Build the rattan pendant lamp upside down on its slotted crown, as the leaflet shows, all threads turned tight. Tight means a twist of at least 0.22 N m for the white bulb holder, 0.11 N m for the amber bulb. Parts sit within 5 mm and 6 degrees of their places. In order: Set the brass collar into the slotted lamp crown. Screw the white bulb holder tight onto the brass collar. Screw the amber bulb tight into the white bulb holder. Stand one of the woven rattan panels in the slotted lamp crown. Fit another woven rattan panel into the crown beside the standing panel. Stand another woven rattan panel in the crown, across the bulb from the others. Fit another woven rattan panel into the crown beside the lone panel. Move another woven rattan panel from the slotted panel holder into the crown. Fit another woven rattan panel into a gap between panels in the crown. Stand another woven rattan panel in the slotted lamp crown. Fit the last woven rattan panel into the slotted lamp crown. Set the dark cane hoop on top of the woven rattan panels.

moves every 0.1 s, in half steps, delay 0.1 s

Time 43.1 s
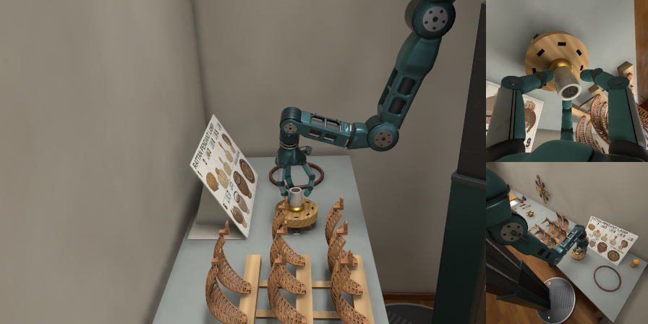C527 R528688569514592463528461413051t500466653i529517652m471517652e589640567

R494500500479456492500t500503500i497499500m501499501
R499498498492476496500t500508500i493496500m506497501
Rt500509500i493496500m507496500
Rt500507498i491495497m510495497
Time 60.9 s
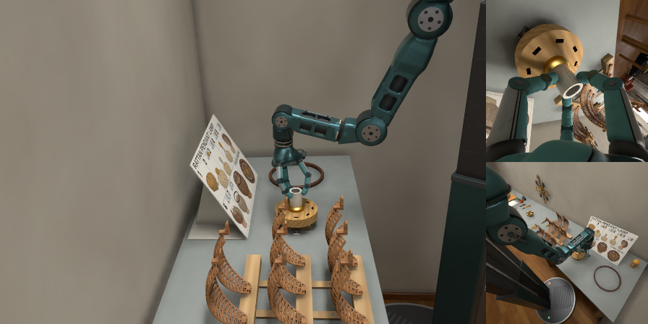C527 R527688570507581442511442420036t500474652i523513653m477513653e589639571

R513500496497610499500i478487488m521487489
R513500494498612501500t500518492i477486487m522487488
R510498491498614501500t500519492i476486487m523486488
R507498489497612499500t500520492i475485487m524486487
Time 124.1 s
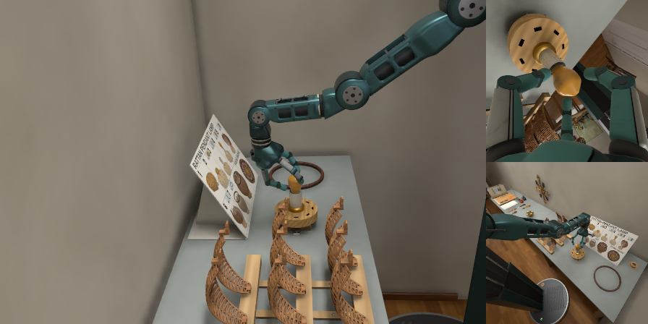C527 R526673568562578502578437503062t500461653i534520652m465520652e568605558

R499446498497492503500
R498448492494478506500t500501500m501500500
R495454483490456514500t500505500i496498500m504498500
R490460474484434522500
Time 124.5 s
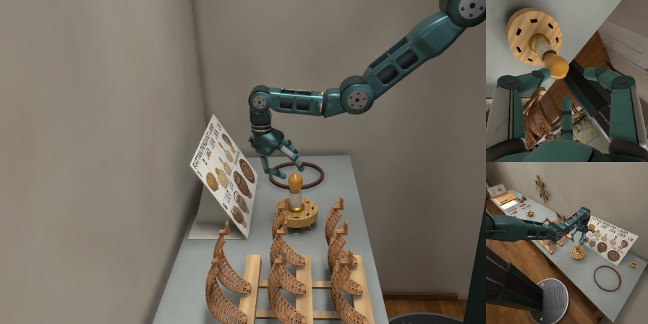C527 R526663567560580505579440510062t500461653i534520652m465520652e570608557

R490472470485418526500t500505500m504498500
R490480468488408527500t500504500i496498500m504498500
R490488468492406528500i496498500m504498500
R488492468498404528500i498499500m502499500
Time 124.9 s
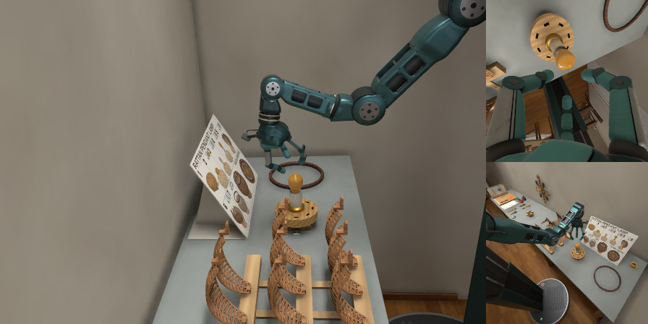C527 R522656561531591526564460565051t500468652i530517652m470517652e580617552

R488494468503404528500t500506498i493496498m507496498
R488496468507406527500t500499500i499499500m501499500
R490498468513406527500t500499501i500500501
R489498466519406527500t500497501
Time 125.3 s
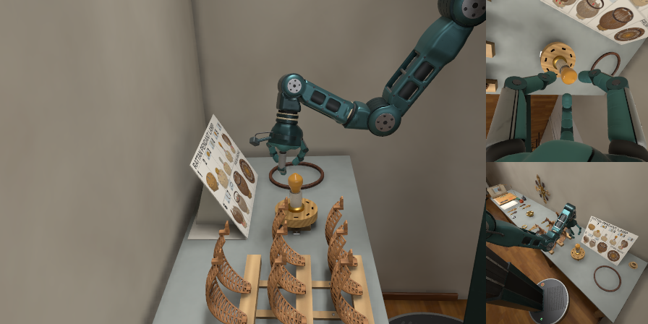C527 R519655554488592536514465593042t500471652i525515651m475515652e590624549

R489498466523408526500
R489498466527408525500
R490498468531408526500
R492496467534410523500
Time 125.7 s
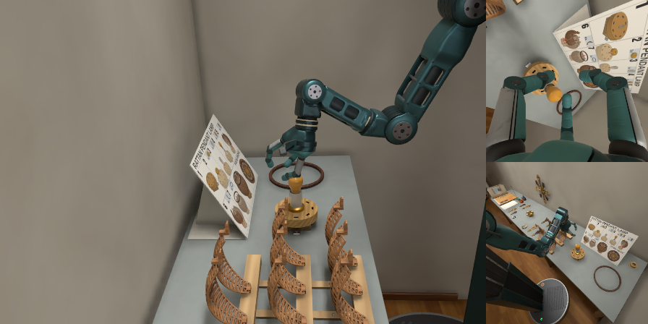C527 R516654547447580529462447576046t500469653i527516653m473515652e600629547

R492494467540410519500
R491494465543410516500
R493494464544412513500
R493494466545412509500
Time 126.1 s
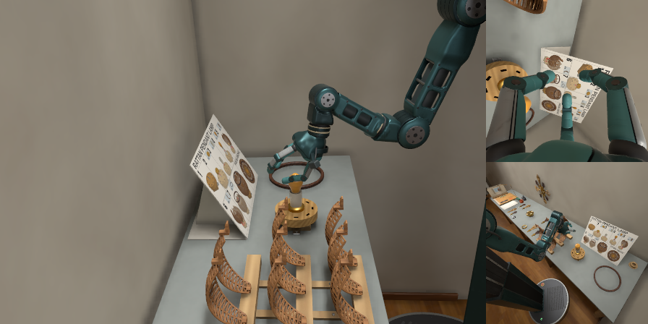C527 R513653539424565506437425522046t500469653i527516653m473515652e605631546

R495492466548412506500
R496490468549412503500
R496488468548412499500
R495488466549412497500
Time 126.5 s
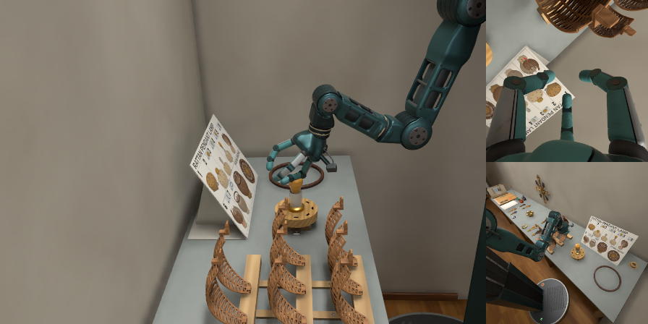C527 R513651532425564482445425464046t500469653i527516653m473515652e605631545

R497488465549412495500
R500488466548412493500
R500488466546412494500
R500488466546410494500
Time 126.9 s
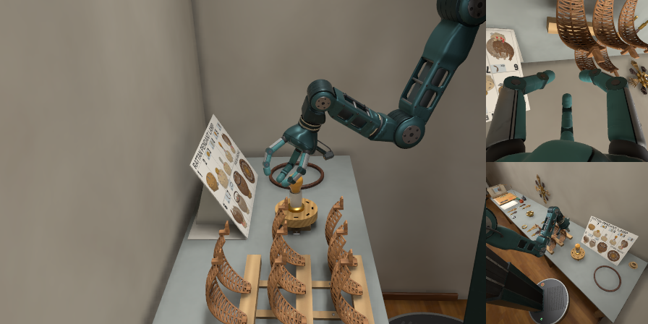C527 R513649524449577463490452413046t500469653i527516653m473515652e596627541

R500488466544410494500
R499488469544410492500
R500490468542410493500
R500490468542410493500
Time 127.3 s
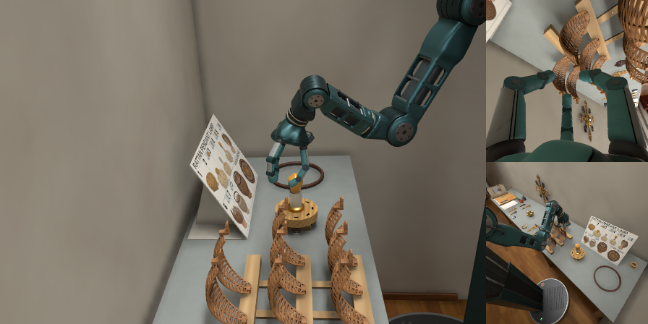C527 R513647517477591466548480415046t500469653i527516653m473515652e589622536

R500492468540410494500
R500496468539408492500
R501502470536414493500
R500508473530424495500
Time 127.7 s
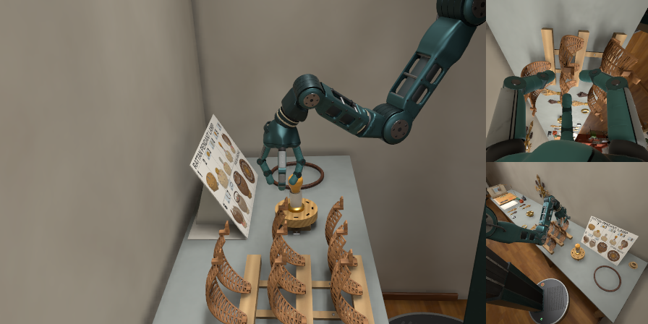C527 R514646511499599487592496460046t500469653i527516653m473515652e585618531

R501520483520448496500
R502526493508476498500
R502522499502494499500
hold
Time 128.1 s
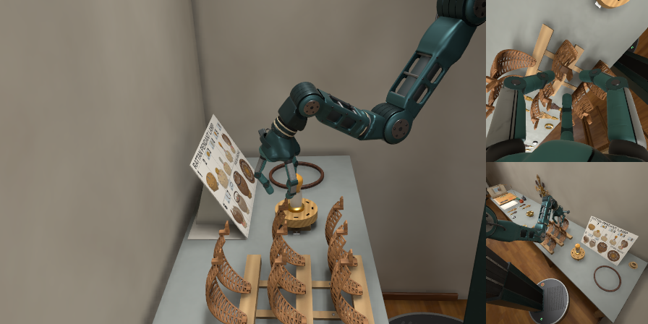C527 R514650508504600500599496490046t500469653i527516653m473515652e586618529

hold
hold
R500506500
R498514501
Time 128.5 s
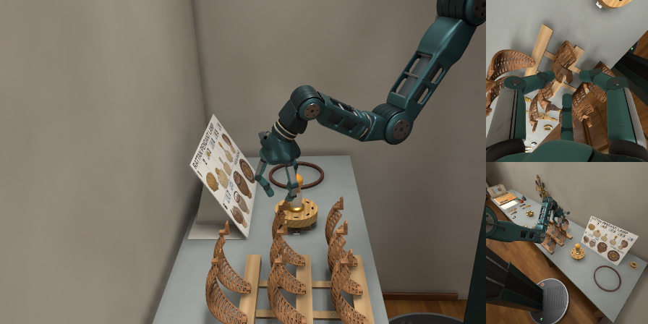C527 R514651508503600500599497490046t500469653i527516653m473515652e586619529

R499526503
R501532502t500503500i497498500m502499500
R500536500t500503499i496498499m503498499
R500534500t500510497i488493495m511493496
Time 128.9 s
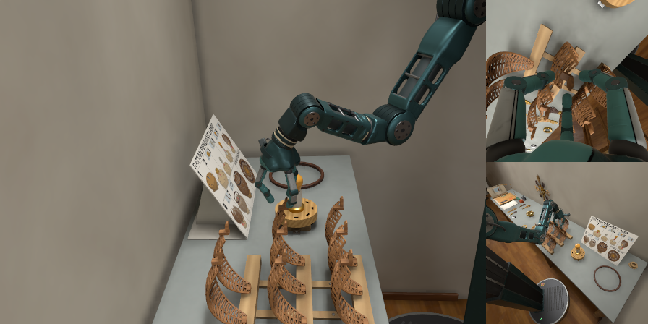C527 R514657508503600500599496490042t500471652i525515653m475515652e587620530

R500528500t500501500i499499500m500500501
R500520500t500506498i492496497m507496498
R500510500t500497501i504502502m496502502
Rt500498501
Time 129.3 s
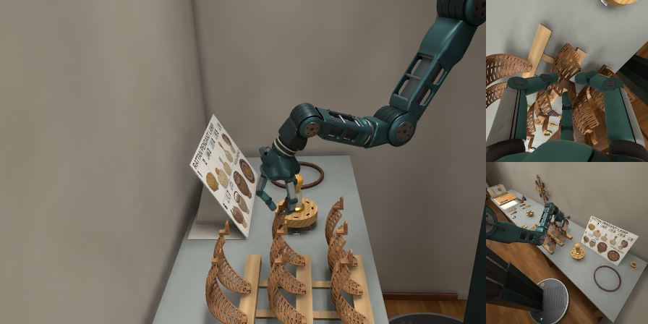C527 R514662508503600500599497490029t500476651i519511650m480511651e588621530

hold
Rt500503501i498499501m503499501
hold
Rt500504500
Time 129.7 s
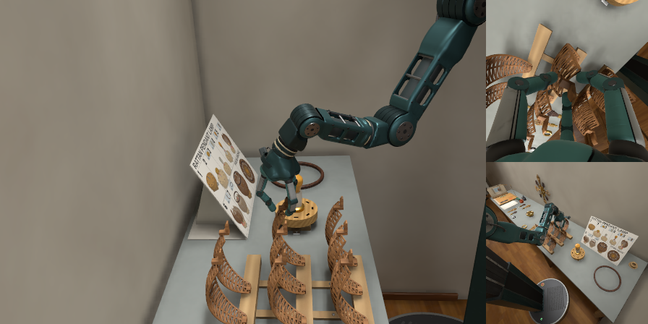C527 R514662508503600500599497490032t500476652i521512652m479512653e588621530

Rt500505500i496498500m505497500
Rt500505500i496498500m505497500
Rt500505500i496498500
Rt500501500i496498500m505497500
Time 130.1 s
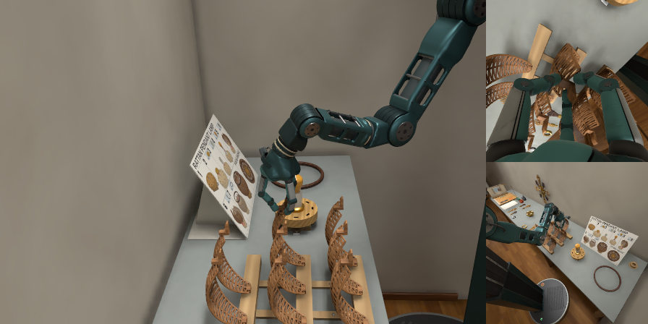C527 R514662508503600500599497490023t500480653i517510652m483510653e588621530

Rt500499500i496497500m505497500
Ri495497500m505497500
Ri495497500m506497499
Rt500506497i495497497m507496496
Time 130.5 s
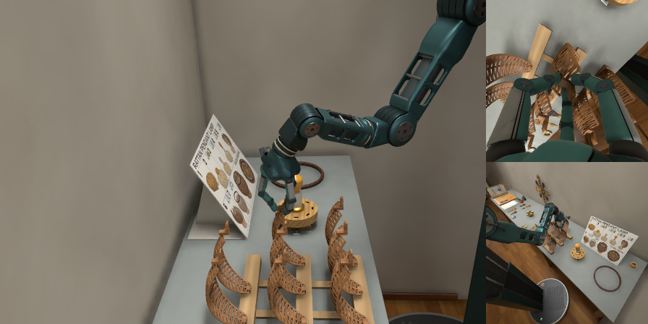C527 R514661508503600500599497490019t500478653i514508653m486508654e588621530

Rt500515493i485491490m516490489
Rt500522489i476486482m525485481
Rt500522489i475485482m526484481
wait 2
R500482500
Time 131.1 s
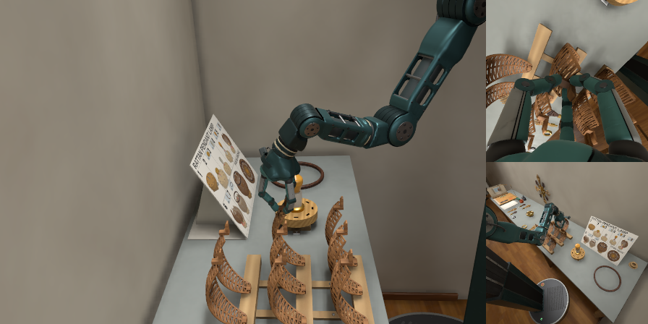C527 R514662508503600500599496490015t500482652i513507652m488507652e588621531

R500464500
R500448500
R501444502500502500500
R499442517501508502500
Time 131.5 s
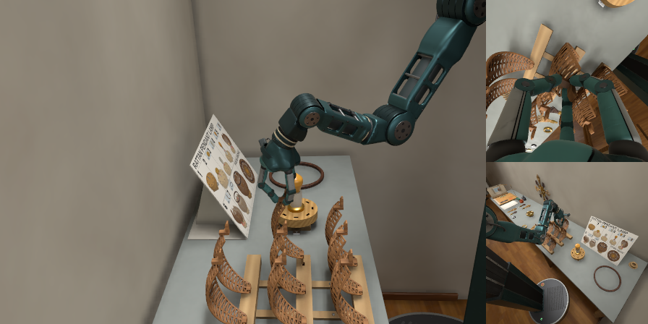C527 R514652508503600500599497489015t500482652i513507652m488507652e586619530

R498446540501514504500
R500454573501526508500
R501462602499538511500
R503474621500546513500
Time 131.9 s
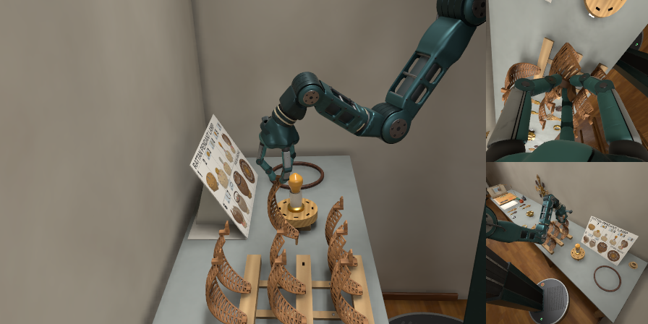C527 R513643519498600499597501475015t500482652i513507652m488507652e585619532

R503482627499550515500
R507492628498552513500
R510494629498552513500
R513498628497552511500
